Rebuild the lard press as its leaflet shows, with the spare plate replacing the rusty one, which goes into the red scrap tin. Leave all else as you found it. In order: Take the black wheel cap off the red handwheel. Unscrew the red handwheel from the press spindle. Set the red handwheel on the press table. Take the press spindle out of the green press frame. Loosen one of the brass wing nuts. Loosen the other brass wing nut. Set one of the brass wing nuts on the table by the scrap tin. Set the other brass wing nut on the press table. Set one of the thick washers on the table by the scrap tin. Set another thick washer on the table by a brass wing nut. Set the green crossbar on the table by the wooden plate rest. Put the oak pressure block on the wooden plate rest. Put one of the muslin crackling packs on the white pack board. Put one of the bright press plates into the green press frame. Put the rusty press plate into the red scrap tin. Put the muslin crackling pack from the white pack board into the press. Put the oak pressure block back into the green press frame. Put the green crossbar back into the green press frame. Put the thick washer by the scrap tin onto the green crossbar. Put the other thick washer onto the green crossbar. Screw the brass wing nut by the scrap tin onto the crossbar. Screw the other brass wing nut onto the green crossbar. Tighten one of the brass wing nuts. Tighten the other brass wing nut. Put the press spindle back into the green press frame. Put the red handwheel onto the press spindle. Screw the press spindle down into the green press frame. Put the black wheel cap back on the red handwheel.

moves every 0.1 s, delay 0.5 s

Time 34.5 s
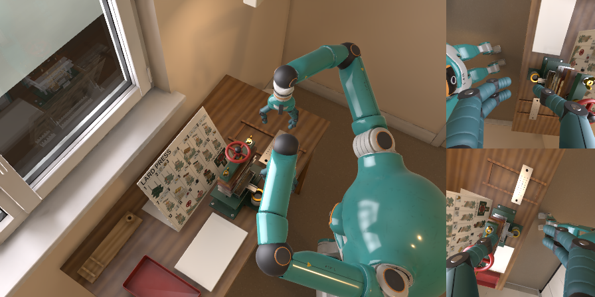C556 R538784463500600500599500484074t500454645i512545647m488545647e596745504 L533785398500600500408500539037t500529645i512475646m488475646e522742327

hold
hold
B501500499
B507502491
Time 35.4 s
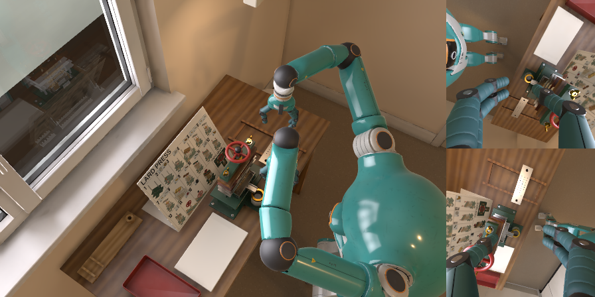C556 R538784463500600500599500483074t500454645i512545647m488545647e597745504 L533781401500600500401500517038t500528645i512473646m488473646e522739329

B558510431
B555509434
B549508441
B539507452
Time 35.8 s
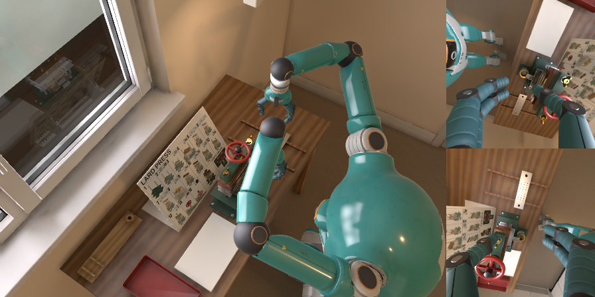C556 R535784472500600500596500471074t500454645i512545647m488545647e598745505 L522781411500600500404500529038t500528645i512473646m488473646e507739339

B527506467
L503499499 B514503483
hold
hold
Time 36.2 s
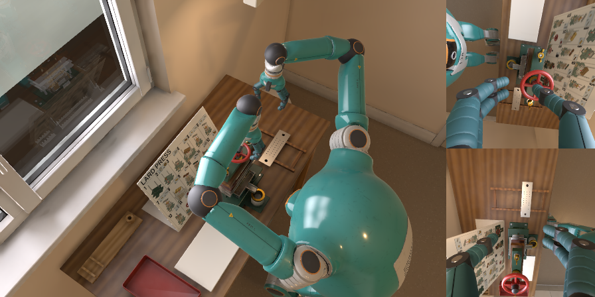C556 R532784491500600500587500450074t500454645i512545647m488545647e602745509 L505782434501600500413501549038t500528645i512473646m488473646e473739370

hold
hold
hold
hold
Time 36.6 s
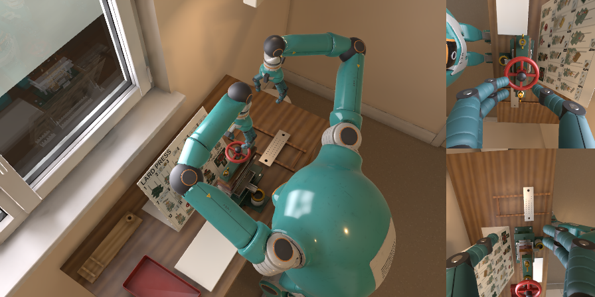C556 R532784496500600500583500445074t500454645i512545647m488545647e603745510 L502782441501600500416501555038t500528645i512473646m488473646e465739380

hold
L500501500500501500500
L498505501500507500500
L497509502500514500500
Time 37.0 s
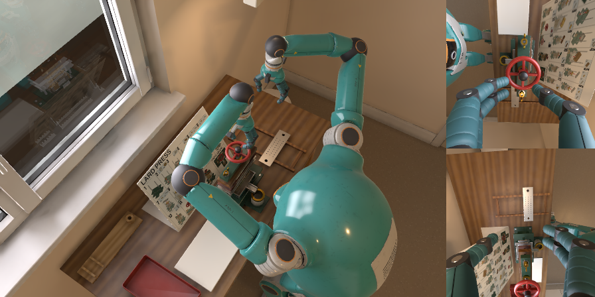C556 R533784496500600500583500445074t500454645i512545647m488545647e603745510 L503782441500600500416500555038t500528645i512473646m488473646e465739379

L498512502500518500500
L499513501500519499500
L500512500500518499500
L500513500501518500500
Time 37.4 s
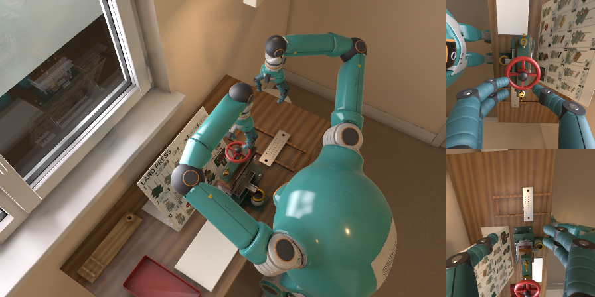C556 R533784496500600500583500445074t500454645i512545647m488545647e603745510 L502782441500600500417500556038t500528645i512473646m488473646e465739379

L499513500501518500500
L499513500500517500500
L500514500500514500500
L500515500500511500500
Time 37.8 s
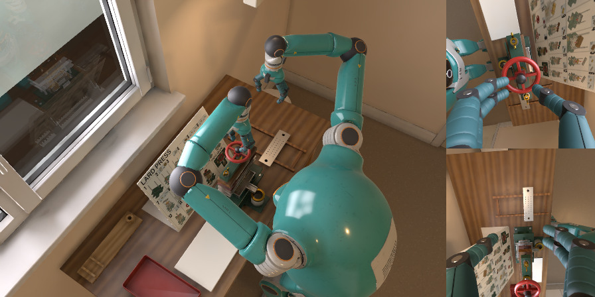C556 R533784496500600500583500445074t500454645i512545647m488545647e603745510 L502788442501600500438501578038t500528645i512473646m488473646e463744380

L500511500500506500500
L500506500
L500503500
hold
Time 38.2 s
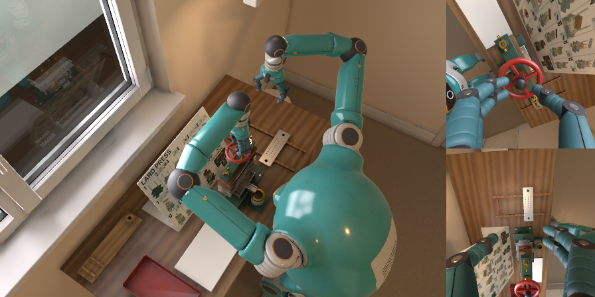C556 R533784496500600500583500445074t500454645i512545647m488545647e603745510 L501793442501600501457500590038t500528645i512473646m488473646e462748381

hold
Lt500496500i500503500m500503500
Lt500495500i500504500m500504500
Li500504500m500504500
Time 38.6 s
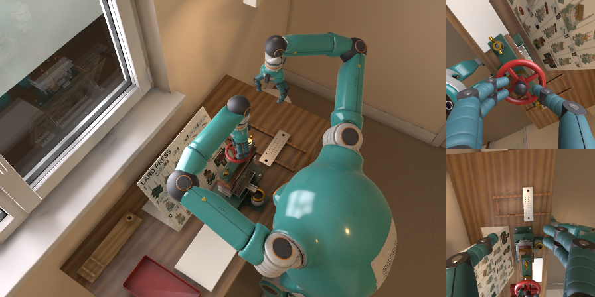C556 R533784496500600500583500445074t500454645i512545647m488545647e603745510 L501797442501600501464500593038t500528645i512473646m488473646e461751381

Lt500495500i500504500m500504500
Lt500495500i500504500m500504500
Li500504500m500504500
Lt500495500i500504500m500504500
Lt500495500i500504500m500504500
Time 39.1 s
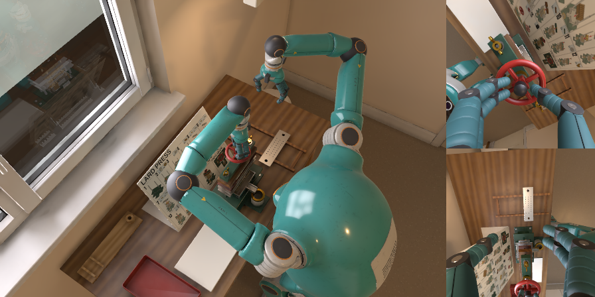C556 R533784496500600500583500445074t500454645i512545647m488545647e603745510 L501797442501600501464500593030t500523645i512476646m488476646e461751381

Lt500501500i500504500m500504500
Li500504501m500504501
Li500504500m500504500
Li500505500m500505500
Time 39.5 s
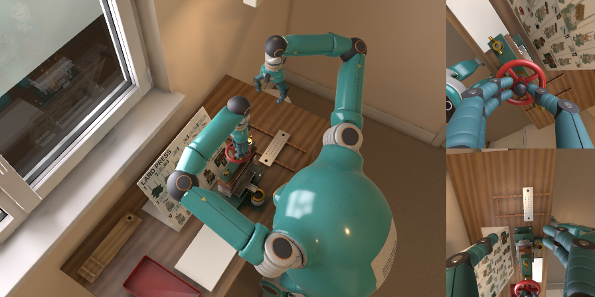C556 R533784496500600500583500445074t500454645i512545647m488545647e603745510 L501797442501600501463500593021t500519645i512481646m488481646e461751381

Li500505500m500506500
Li500505500m500501500
Lt500494498i500504498m500505498
L500500501t500480492i500514494m500515493
Lt500474488i500518491m500520491
Lt500477489i500518491m500519491
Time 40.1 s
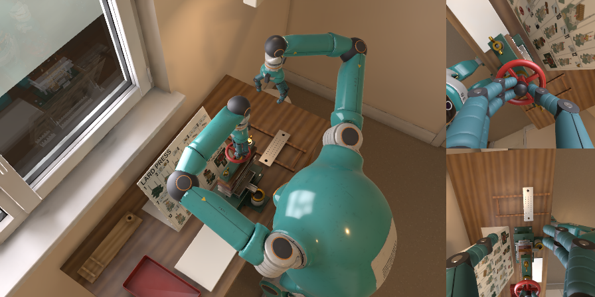C556 R533784496500600500583500445074t500454645i512545647m488545647e603745510 L501797442501600501464500593016t500520646i512487647m488486647e461751381

Lt500475488i500521490m500521490
Lt500473485i500523488m500524488
Lt500470483i500525487m500526487
Lm500525487
R499500498 Lt500476488i500520490m500521490
R492500486 L500495500t500478489i500519491m500519491
